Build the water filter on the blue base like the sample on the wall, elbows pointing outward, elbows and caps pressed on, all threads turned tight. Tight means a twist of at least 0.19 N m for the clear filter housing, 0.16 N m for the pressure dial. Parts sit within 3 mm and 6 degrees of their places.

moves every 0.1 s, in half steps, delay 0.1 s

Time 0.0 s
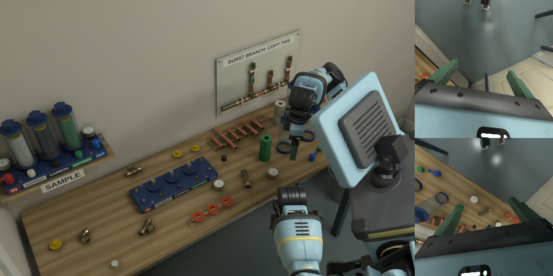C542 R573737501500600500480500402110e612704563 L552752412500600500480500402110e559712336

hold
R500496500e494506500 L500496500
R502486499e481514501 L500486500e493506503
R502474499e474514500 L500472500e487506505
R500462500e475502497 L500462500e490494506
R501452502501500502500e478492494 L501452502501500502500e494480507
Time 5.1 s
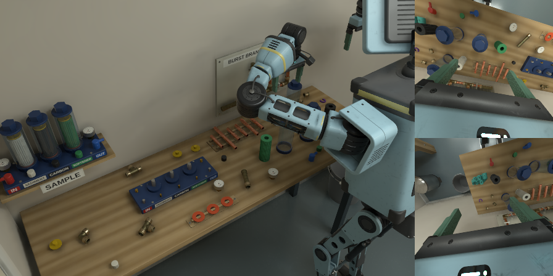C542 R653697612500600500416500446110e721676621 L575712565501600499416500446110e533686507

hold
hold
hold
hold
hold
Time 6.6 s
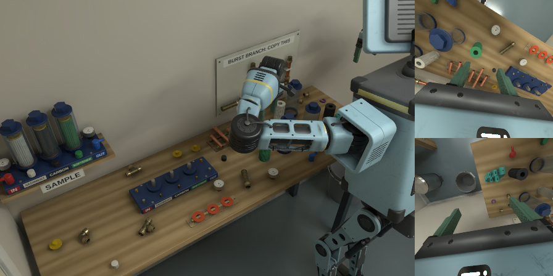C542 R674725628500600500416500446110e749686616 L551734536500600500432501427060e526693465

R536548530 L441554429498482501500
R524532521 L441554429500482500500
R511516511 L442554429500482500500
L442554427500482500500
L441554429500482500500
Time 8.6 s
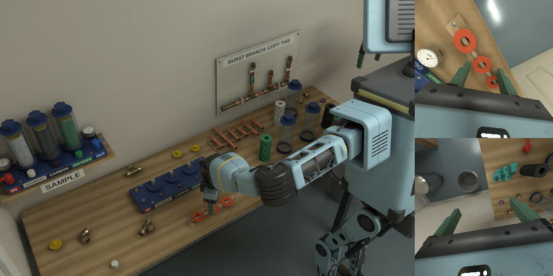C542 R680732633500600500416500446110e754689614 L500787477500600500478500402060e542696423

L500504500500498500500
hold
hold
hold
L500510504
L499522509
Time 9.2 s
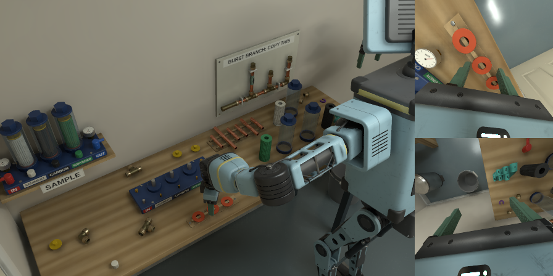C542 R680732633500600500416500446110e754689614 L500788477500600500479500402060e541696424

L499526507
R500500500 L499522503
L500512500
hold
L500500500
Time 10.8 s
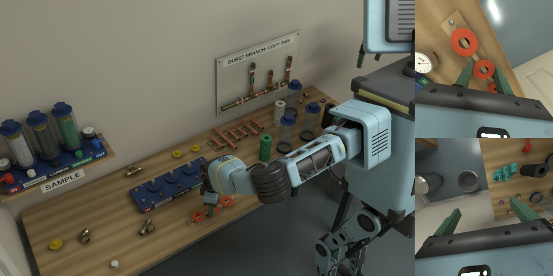C542 R680732633500600500416500446110e754689614 L500793478500600500479500402047e540697426

L495480504498502501500
L489462509499506503500
L472460522500514500500
L457466537500524500500
L443470550500532500500
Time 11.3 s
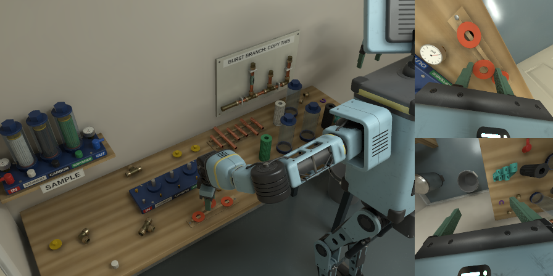C542 R680732633500600500416500446110e754689614 L494785483500600500468500405047e538698428

L437472552500534500500
L435470553498534501500
L436470555498534501500
L436470555498536501500
L435472553500536500500
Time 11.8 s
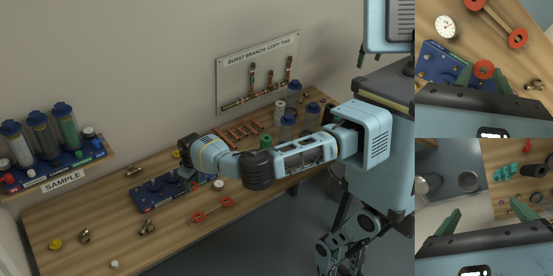C542 R680732633500600500416500446110e754689614 L478777497500600500439500420047e530701445

L435470553500536500500e475502582
L437470552498534501500
L442472548499530503500
L451480540499526503500
L466502527498520501500
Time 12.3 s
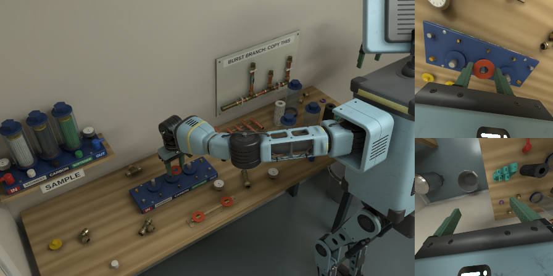C542 R680732633500600500416500446110e754690614 L462770511500600500419500442047e525703468

L478520515500512500500
L490528506
L496524500
L500516500
L500508500
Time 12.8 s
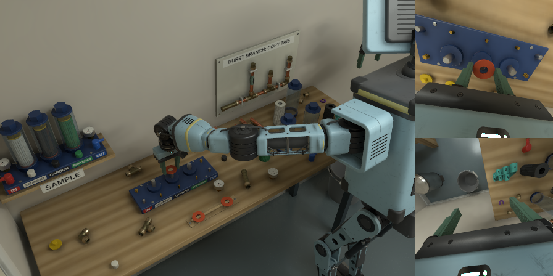C542 R680732633500600500416500446110e754690614 L459775513500600500416500446047e526706476

L500504500
hold
hold
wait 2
L501500502
L502500504
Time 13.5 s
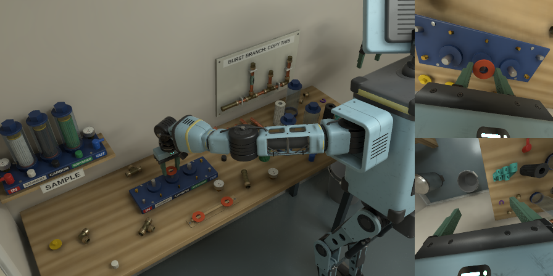C542 R680732633500600500416500446110e754690614 L459776513500600500416500446047e526706476

L500500506
L500502506
L502512504
L501524502
L500530500
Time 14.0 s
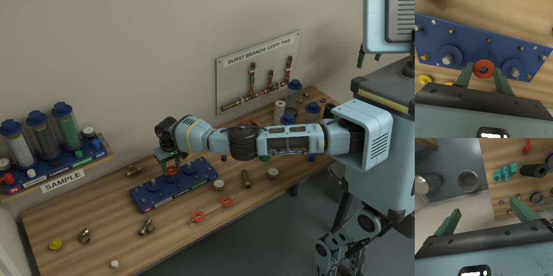C542 R680732633500600500416500446110e754690614 L459778514500600500416500446047e526708478

L500530500
L500528500
L500524500498502501500
L500514500
hold
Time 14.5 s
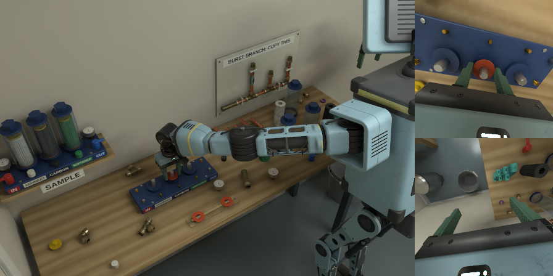C542 R680732633500600500416500446110e754690614 L459785514500600500415499447047e527711481

hold
L500500500500500500513
hold
hold
hold
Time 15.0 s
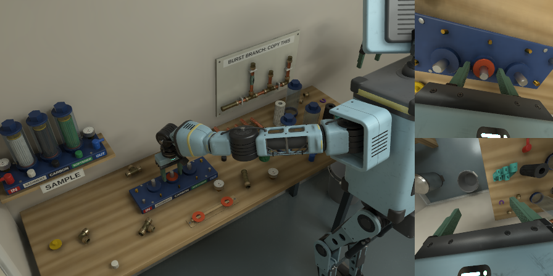C542 R680732633500600500416500446110e754690614 L459785514499600500415499447060e527712481

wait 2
L502476499501500497500
L506452498
L516434491502506499500
L532432483500514500500
L551454472500520500500e503462403
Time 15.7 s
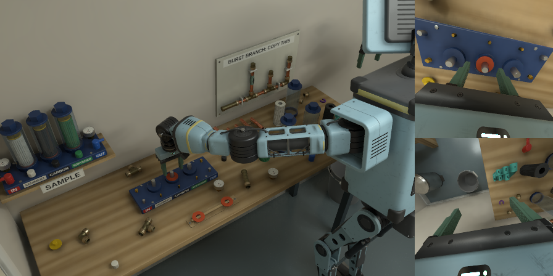C542 R680732633500600500416500446110e754690614 L463772512500600500413500451060e526704469

L568488465499528498500
L581510460501532497500
L588520455501536497500
L593520453501538497500
L594520455501538497500
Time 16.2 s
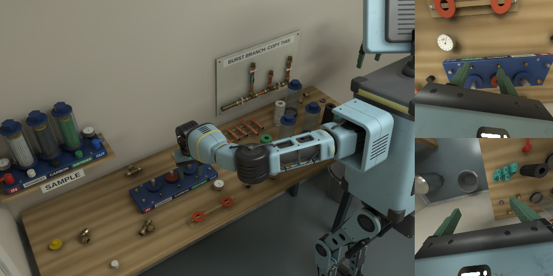C542 R680732633500600500416500446110e754690614 L484773501500600500402500479060e531700442

L594522455499538498500
L591522454499538498500
L586520456501536497500
L580518458501532497500
L564522467499526498500e529496460
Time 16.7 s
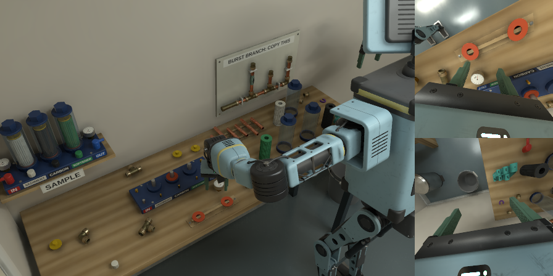C542 R680732633500600500416500446110e754690614 L508778488500600500401500513060e541696424

L543532478499518498500e514500481
L522536491502510499500e503502497
L509532496
L504526498
L500512500
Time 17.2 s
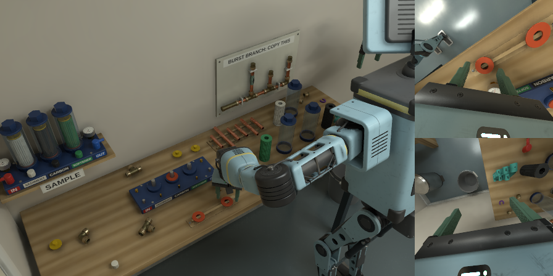C542 R680732633500600500416500446110e754690614 L514786485500600500402500521060e542697423

L500506500
hold
hold
hold
L498512505498500501500
L497522508
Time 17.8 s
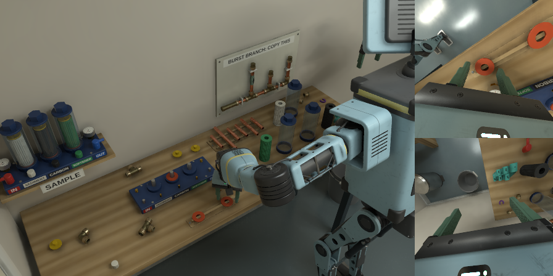C542 R680732633500600500416500446110e754690614 L514787485500600500402500521060e541697424

L496526506
L499522503
L500514500
hold
L500500500
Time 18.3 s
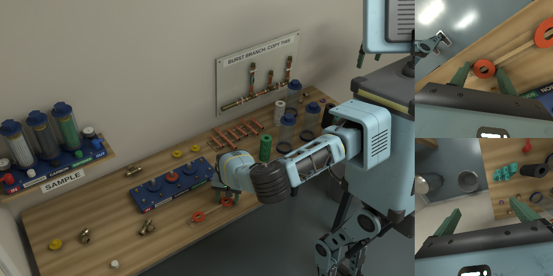C542 R680732633500600500416500446110e754690614 L513793486500600499402500521060e540698426

L500500500500500500483
L500500500
hold
hold
hold
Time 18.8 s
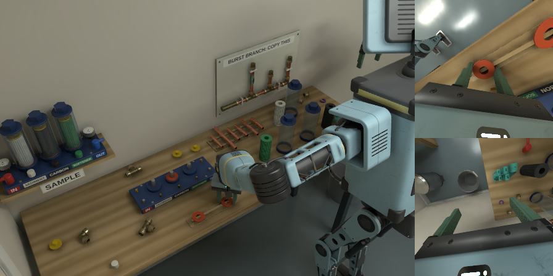C542 R680732633500600500416500446110e754690614 L513793486500600499402500521048e540698426

hold
L499478503
L494454507502500499500
L479438522502496499500
L462434539500492500500
L446446557498488501500
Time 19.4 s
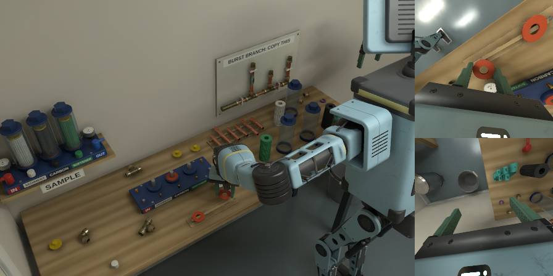C542 R680732633500600500416500446110e754690614 L510783490500600501402500519048e540697425

L433464569498486501500
L428474573500486500500
L428474573500486500500
L430474572501486502500
L430474572499486503500e471502588
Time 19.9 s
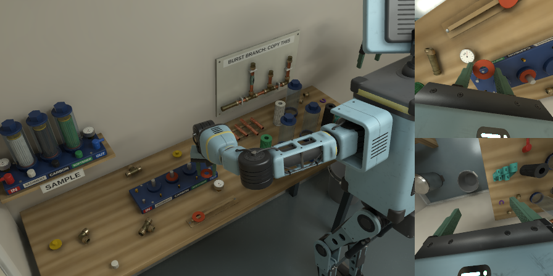C542 R680732633500600500416500446110e754690614 L493773508501600500400501507048e531700442

L431476570499488503500
L437478563501488502500
L456502544501492502500
L472520527499494503500
L488528512
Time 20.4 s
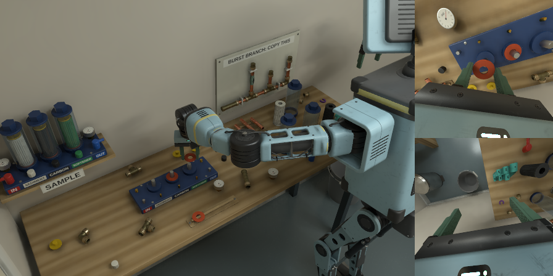C542 R680732633500600500416500446110e754689614 L477770525500600500400500496048e526702467

L496526502
L499516498
L499508498
L500504500
hold
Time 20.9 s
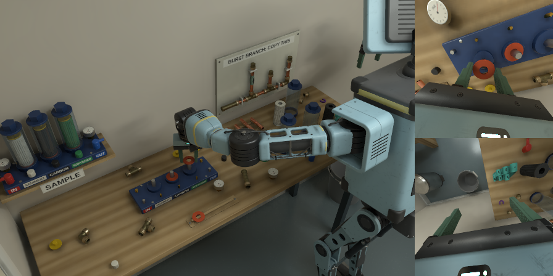C542 R680732633500600500416500446110e754689614 L477774525500600500400500496048e526704468

hold
hold
L500504500
L500510500
L500520500
L500526500502500499500
